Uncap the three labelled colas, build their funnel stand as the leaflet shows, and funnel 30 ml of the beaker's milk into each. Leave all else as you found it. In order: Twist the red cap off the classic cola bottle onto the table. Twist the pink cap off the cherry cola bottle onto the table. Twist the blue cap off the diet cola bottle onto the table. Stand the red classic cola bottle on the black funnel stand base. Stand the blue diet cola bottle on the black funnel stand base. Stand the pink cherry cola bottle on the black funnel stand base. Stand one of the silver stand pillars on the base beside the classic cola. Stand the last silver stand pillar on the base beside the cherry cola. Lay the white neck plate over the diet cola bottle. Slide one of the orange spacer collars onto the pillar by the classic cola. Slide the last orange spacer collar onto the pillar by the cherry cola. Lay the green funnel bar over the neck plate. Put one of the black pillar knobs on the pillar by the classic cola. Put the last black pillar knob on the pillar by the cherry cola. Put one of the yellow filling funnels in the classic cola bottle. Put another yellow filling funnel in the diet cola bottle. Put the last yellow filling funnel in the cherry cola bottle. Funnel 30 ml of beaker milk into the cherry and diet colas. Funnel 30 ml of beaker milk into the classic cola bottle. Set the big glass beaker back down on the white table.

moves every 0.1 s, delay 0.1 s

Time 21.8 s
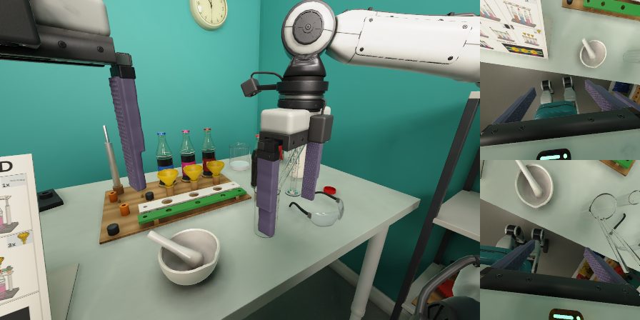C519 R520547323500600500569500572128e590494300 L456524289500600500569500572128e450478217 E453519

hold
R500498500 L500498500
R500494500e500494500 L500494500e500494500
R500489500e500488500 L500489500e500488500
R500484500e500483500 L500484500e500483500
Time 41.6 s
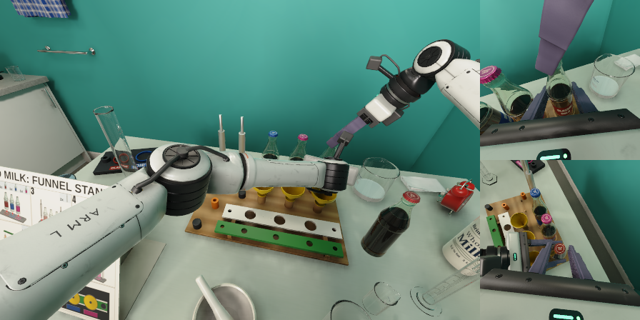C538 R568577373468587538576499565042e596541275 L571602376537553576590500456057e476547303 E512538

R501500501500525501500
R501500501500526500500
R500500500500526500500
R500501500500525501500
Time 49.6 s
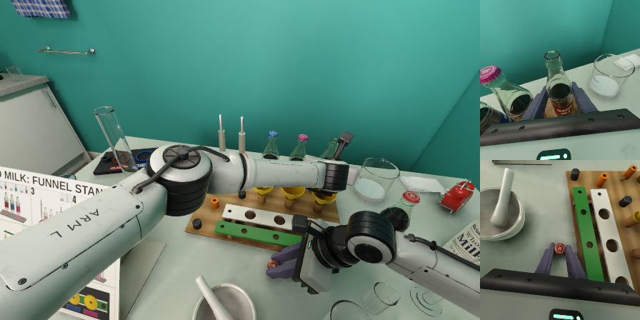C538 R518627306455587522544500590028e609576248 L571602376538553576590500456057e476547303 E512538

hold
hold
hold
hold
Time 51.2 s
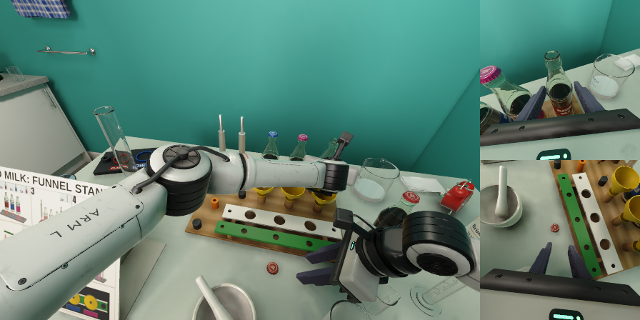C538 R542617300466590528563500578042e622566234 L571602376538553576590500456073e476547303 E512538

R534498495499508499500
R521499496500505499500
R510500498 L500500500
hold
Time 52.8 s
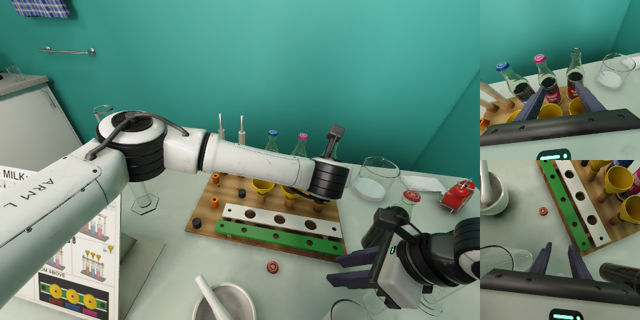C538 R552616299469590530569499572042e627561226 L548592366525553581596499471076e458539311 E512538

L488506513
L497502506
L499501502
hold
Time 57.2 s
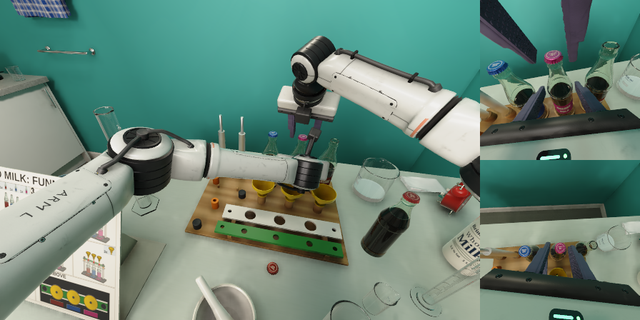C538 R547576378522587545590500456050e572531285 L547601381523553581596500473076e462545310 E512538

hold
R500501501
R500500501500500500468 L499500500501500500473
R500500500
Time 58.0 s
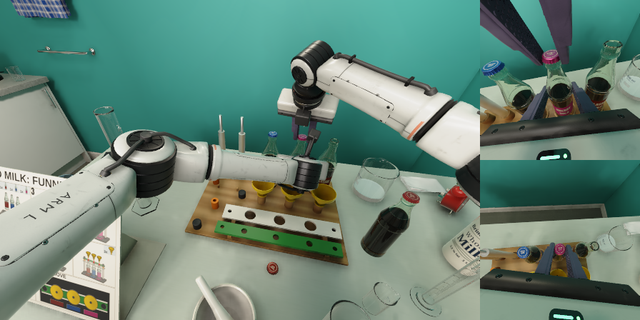C538 R547577378522587545590500456028e572531285 L548602382523553582596500472058e462545309 E512538

hold
hold
R500500500500497500500
R500500500500493500500
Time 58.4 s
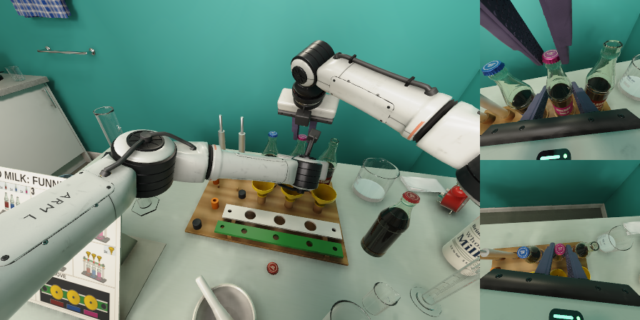C538 R547577378521587545590500457028e572531285 L548602382523553582596500473058e462545309 E512538

R500500500500486500500
R499500500500479500500
R499500500500475499500
R499500500500474499500e522501493
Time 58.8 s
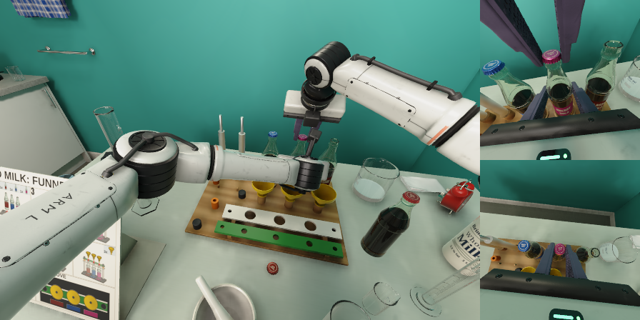C538 R547577378509586549598500482028e580533283 L548602382522553582596501474058e463545309 E512538

R499500500500474500500
R499500500500474500500
R499500500500474499500
R499500500500475499500
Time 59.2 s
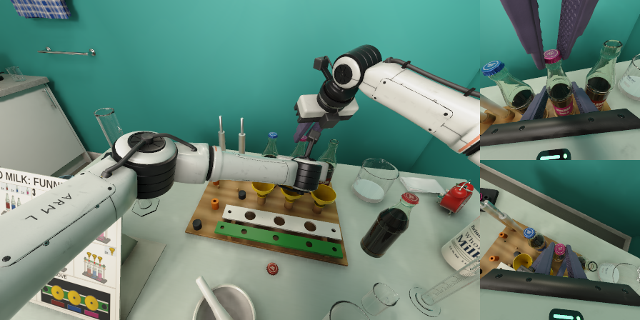C538 R546578378489587549598500522028e587535280 L548602382523553582596501472058e462545309 E512538

R499500500500475499500
R500500500500476499500
R499500500501477500500
R499500500501479499500
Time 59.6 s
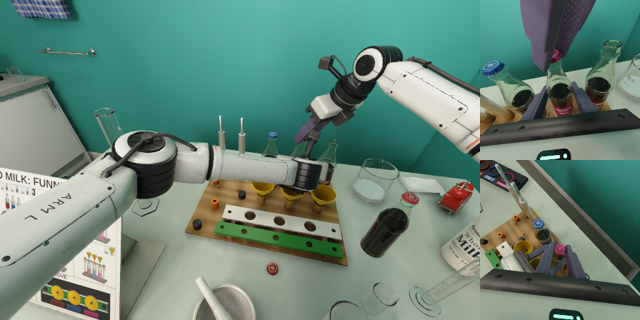C538 R546578378471586541583501556028e587537280 L548602382523553582596501472058e462545309 E512538

R500501499500484499500
R500501500500490499514
R500501500501495500500
hold
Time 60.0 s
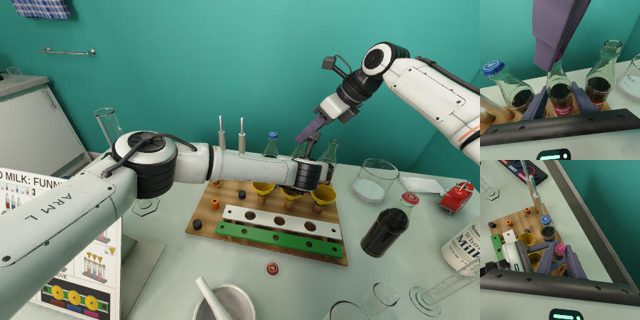C538 R546578378465586536572500569028e583536282 L548602382523553582596500473058e462546309 E512538

hold
hold
hold
R500499500500501499500
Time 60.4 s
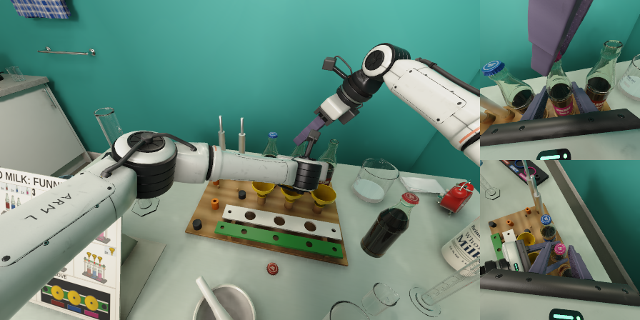C538 R546578378465586536572500569042e584536281 L548602382523553582596500472058e462545309 E512538

R500499500500504499500
R500500500500507500500
R501500501500513500500
R501500501500519500500
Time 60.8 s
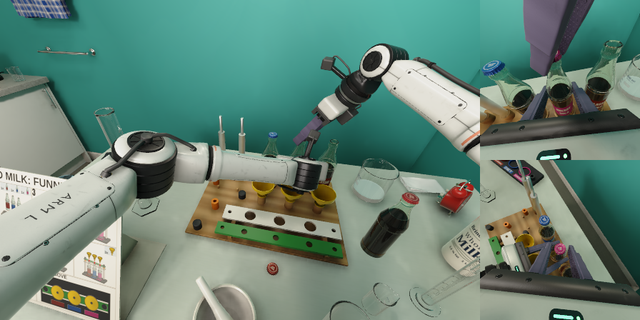C538 R546578378470587540580499560042e586537280 L548602382523553582596500472058e462545309 E512538

R501500500500523500500e508497496 Le499500500
R501500500500525500500
R501499501500525501500
R500500500500525501500
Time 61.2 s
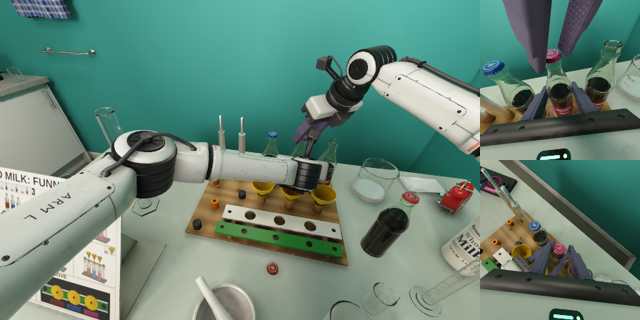C538 R546577378486586548596500528042e588535280 L548602382523553582596500472058e462545309 E512538

R500500500500525500500
R500500500500525500500
R500500500500525500500
R501500500500525500500e479491507
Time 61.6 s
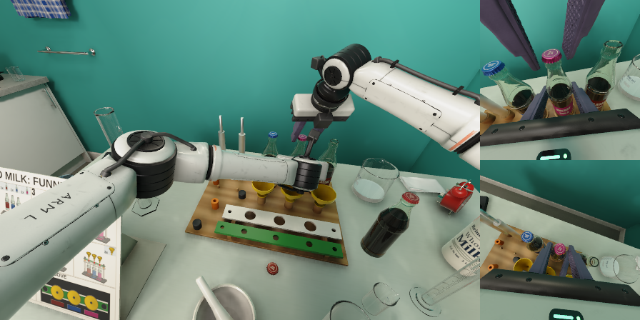C538 R547577378506586550599500490042e582534282 L548602382523553582596500472058e462545309 E512538

R501500500500523500500
R501499500500521500500
R500499499500516500500
R500500499500510500476
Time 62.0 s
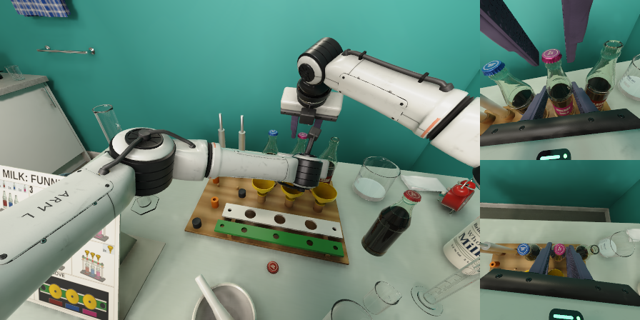C538 R547576378521586546591500459042e573529284 L548600382523553582596500472058e462544310 E512538

hold
R500500500500501500500
hold
hold
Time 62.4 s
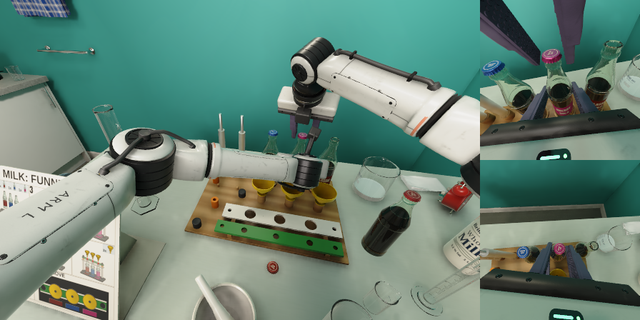C538 R547576378523586545590500456029e571529285 L548601382523553582596500473058e462544310 E512538

hold
hold
hold
R500500501500497500500
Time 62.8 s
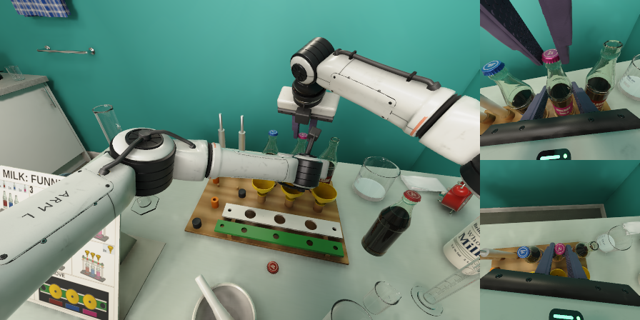C538 R547576378523586545590500456028e572529285 L548601382523553582596500472058e462544310 E512538

R500500501500492500500
R500500500500486500500
R500501500500481500500
R500501500500477500500
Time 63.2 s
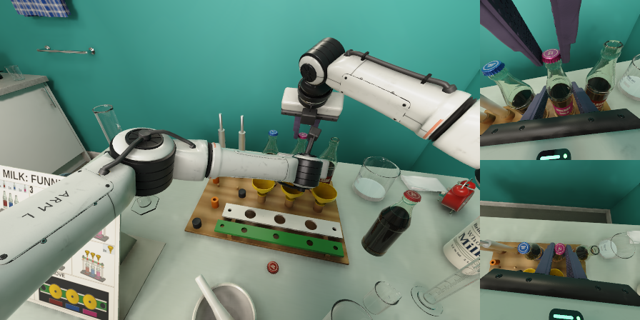C538 R547576378513586549597500475028e578531283 L548601382523553582596501472058e462544310 E512538

R499501500500476500500
R499501500499476500500e516502494
R499501500499475500500
R499501501500475500500
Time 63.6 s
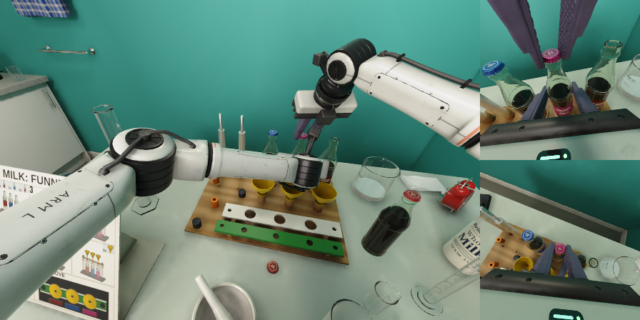C538 R546576378494587550599500512028e586532280 L548600382523553582596501472058e462544310 E512538

R499501500500475500500
R499501500500475499500
R500501500500476499500
R499501500500477500500
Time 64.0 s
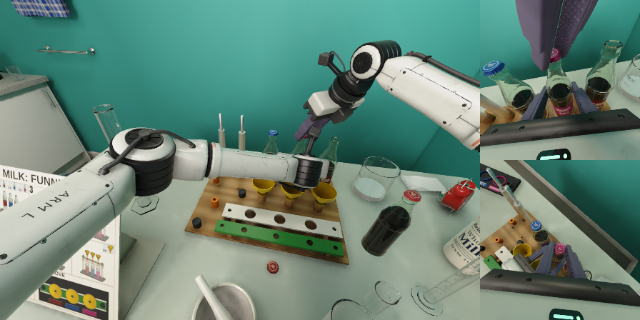C538 R546575378476587544588500548028e587535280 L548600382523553582596500472058e462544310 E512538

R499501500500478500500
R500501500500484500500
R500500500500490499500
R500498500
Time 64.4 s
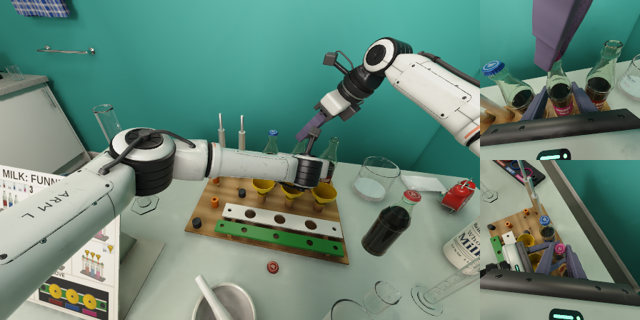C538 R546575378466587536573500569028e583534282 L548600382523553582596500472058e462544310 E512538

R499495500
R500495500
hold
hold
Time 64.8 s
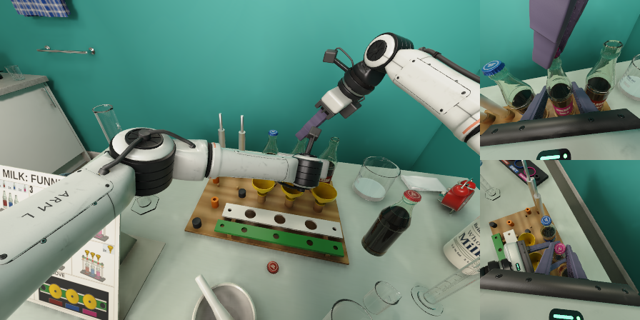C538 R546574378466587536572500569028e583533282 L548600382523553582596500472058e462544310 E512538

hold
R500491500
R500481499
R497469491500499500500
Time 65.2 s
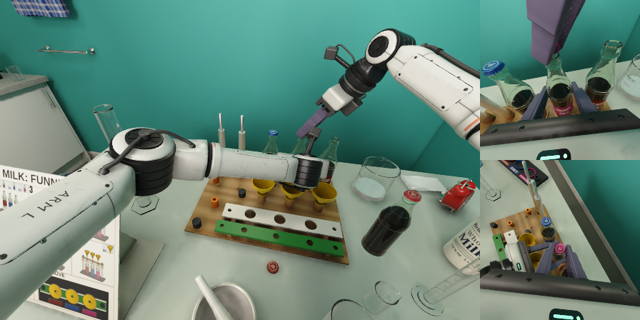C538 R546570378466587536572500569028e582531282 L548600382523553582596500472058e462544310 E512538

R494461481500498500500
R493458469
R491460459
R490465453e529490483
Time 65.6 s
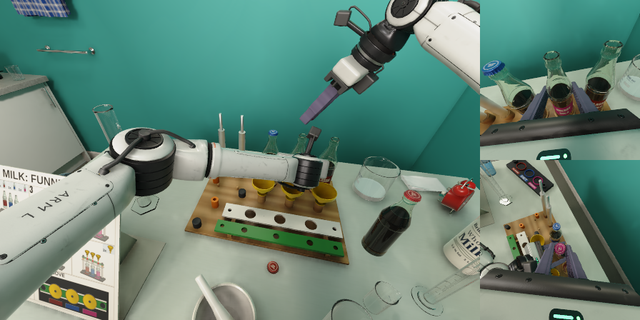C538 R543552365466587536571499570028e591526277 L548600382523553582596500472058e462544310 E512538

R490470450499501501500e528490482
R490476447499504501500e526493482
R490481445499506500500e523494482
R489489443499509500500e521495482
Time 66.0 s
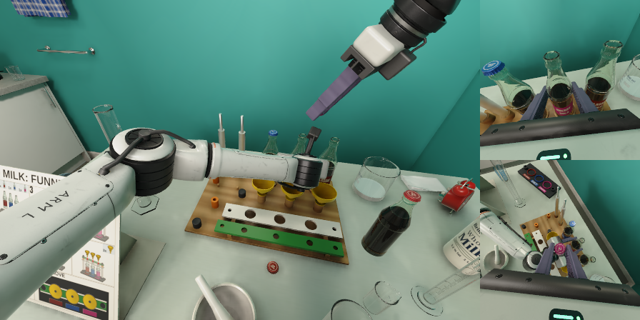C538 R538541342468586539576499566028e603523269 L548600382523553582596500472058e462544310 E512538

R489498442498512501500e518494483
R488508444498514501500
R486518447499516500500
R484529453499518500500
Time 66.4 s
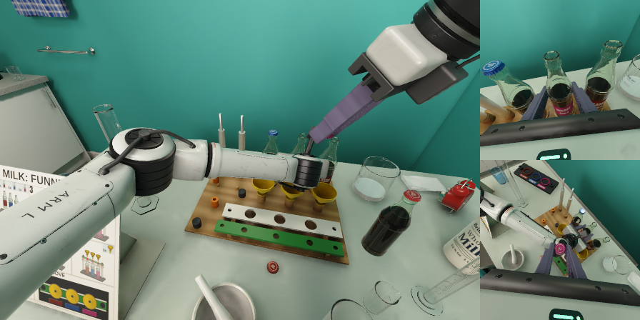C538 R532544318477586545588499548028e609521262 L548600382523553582596500472058e462544310 E512538

R483538460498519501500
R480546471498518501500
R478551480499517500500
R476553489499514500500
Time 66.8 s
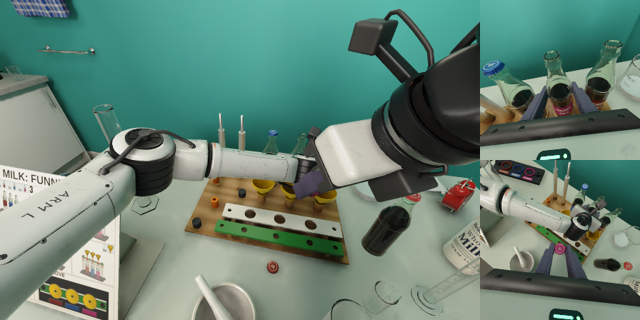C538 R524563304490586549598499521028e604522268 L548600382523553582596501473058e462544310 E512538

R475553497499512501500
R474553503500509501500
R473552508500506500500e469522520
R473551512500504500500
